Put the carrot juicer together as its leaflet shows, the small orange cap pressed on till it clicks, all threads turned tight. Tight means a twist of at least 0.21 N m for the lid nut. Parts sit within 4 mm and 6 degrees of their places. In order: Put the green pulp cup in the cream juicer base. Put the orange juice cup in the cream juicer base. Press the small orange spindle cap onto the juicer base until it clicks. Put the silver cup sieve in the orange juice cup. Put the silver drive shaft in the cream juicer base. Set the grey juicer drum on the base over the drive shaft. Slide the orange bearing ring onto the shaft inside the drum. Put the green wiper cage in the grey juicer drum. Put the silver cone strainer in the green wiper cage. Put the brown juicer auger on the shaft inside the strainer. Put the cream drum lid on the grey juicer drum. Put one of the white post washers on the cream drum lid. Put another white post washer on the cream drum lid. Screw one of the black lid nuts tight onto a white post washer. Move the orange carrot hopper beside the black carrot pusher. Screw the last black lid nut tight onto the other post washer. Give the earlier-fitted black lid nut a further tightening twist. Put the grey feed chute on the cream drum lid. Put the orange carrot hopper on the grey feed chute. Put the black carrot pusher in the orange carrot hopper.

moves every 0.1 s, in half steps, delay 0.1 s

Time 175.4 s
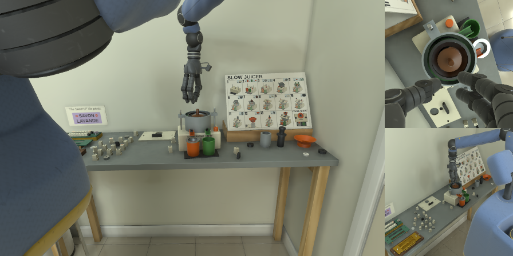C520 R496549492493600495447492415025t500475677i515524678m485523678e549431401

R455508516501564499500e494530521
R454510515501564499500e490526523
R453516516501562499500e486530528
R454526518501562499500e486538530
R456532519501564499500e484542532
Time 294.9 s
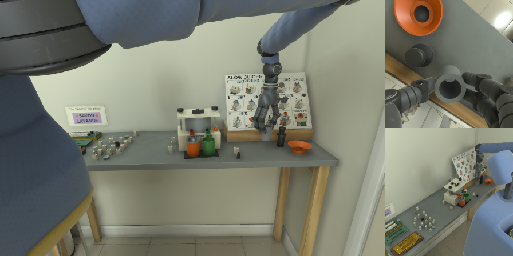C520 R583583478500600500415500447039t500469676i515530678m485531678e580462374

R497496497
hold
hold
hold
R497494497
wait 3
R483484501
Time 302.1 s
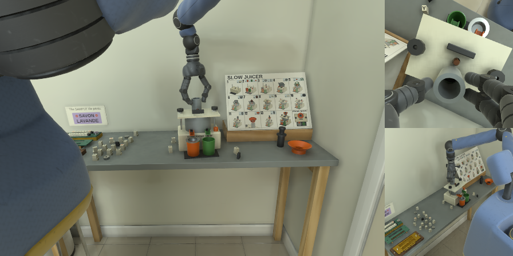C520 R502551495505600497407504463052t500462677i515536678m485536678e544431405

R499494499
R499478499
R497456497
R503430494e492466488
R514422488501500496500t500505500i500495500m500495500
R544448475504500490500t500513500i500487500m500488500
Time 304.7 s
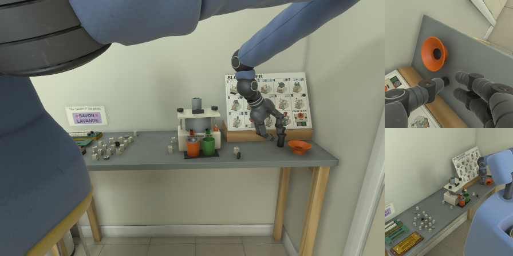C520 R588584457557579522427561470015t500481677i515518678m485518678e588461358

R539526479505500491500e520552461
R518510489
hold
hold
hold
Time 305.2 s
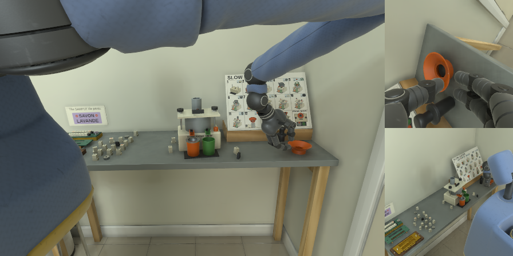C520 R598591453561575525430566472015t500481677i515518678m485518678e592471349

R509510502500500497500e503524497
R519522506e505542491
R527534509e504540490
R529532510e501524496
R523526508e501520499
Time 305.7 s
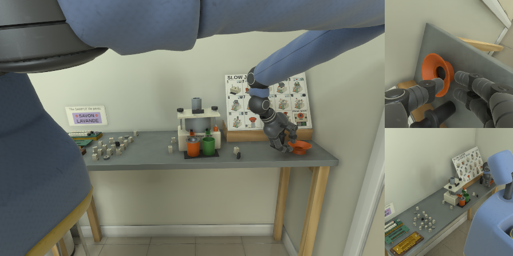C520 R602595454562574524431567472015t500481677i515518678m485518678e593477349

R513514507e501522493
R506504503
hold
R497498497500498500500
R497498497t500504500i500496500m500496500
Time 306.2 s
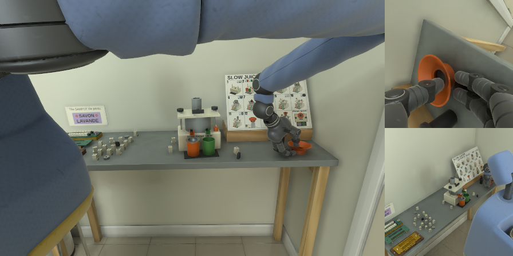C520 R606600456562574525431567472015t500481677i515518678m485518678e593480348

Rt500505500i500495500m500495500
Rt500505500i500495500m500495500
Rt500505500i500495500m500495500
Rt500505500i500495500m500495500
Rt500505500i500495500m500495500
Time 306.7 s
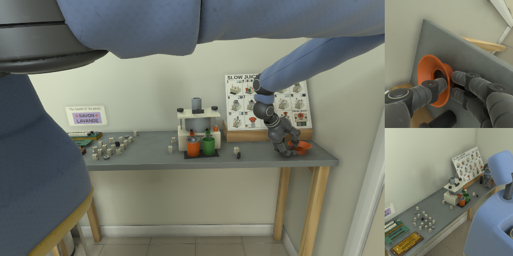C520 R606600456562574525431567471004t500486677i515513678m485513678e593480348

R496494499t500501500i500499500m500499500
R497486500t500503498i500498498m500497498
R497478500t500508496i500495497m500494497
R497468497t500511494i500492496m500492496
R497462497t500510495
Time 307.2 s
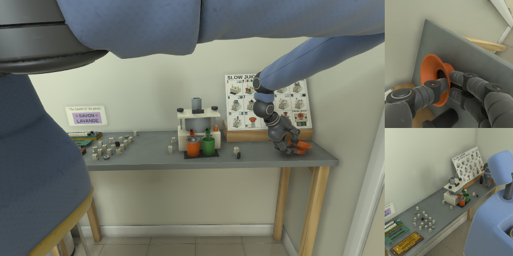C520 R606598456562574525431567471000t500490676i515509677m485509678e593480347

R499462499m500492497
R499470499t500509496
R497482500
hold
hold
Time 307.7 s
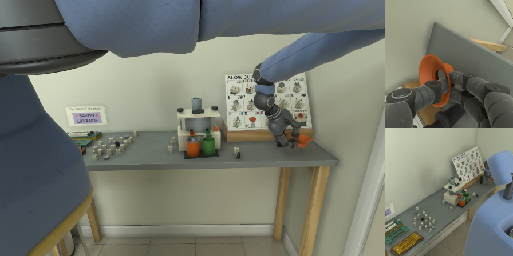C520 R606591456562574525431567472000t500491675i515509677m485509677e594478345

hold
R497478497
R496456499
R480430504501498499500e500474494
R459418509501494499500
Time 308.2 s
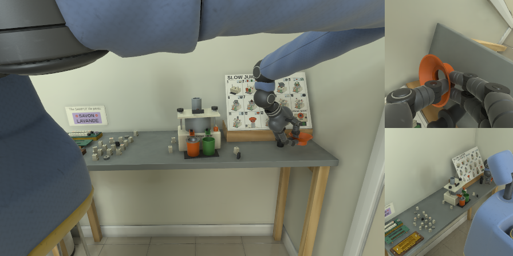C520 R606587456562574525431567472000t500491675i515509677m485509677e594477344

R437418518500492500500
R422430520499488499500
R411440526500486497500
R405452527501486499500e481458545
R401456528500486500500e474444555
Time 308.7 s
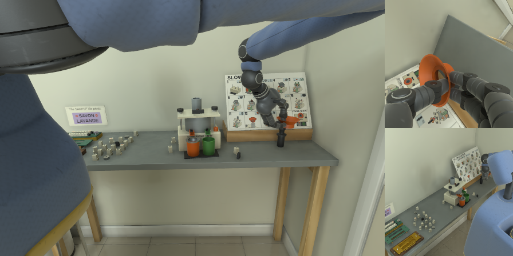C520 R590569460560574531435568466000t500491675i515509677m485509677e592469348

R399456527500486500500e473448554
R399458527500484500500e468442552
R401458526500484500500e467446551
R401456526500484500500e468450547
R403458525500484500500e460442550
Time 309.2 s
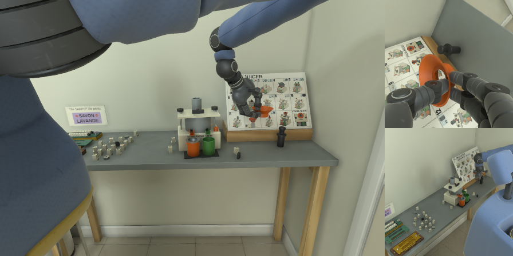C520 R564559468556573540441568458000t500491675i515509677m485509677e584453362

R403458525501484499500e455442551
R399458527501484499500e460458550
R399458527500486500500e454448547
R402460527500484500500e445436545
R402458527500484500500e448446542
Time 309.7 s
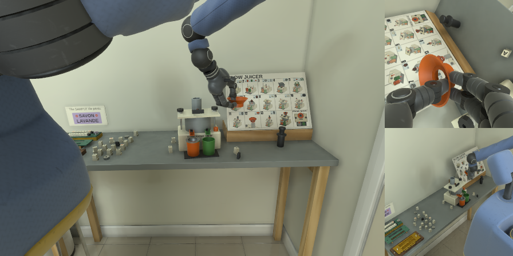C520 R539549475550572548448569450000t500491675i515509677m485509677e571438376

R401458526500484500500e456466539
R401458526500484500500e459474539
R403462525500484500500e459476536
R402472527501484501500e454476539
R406486525503486500500e438460541
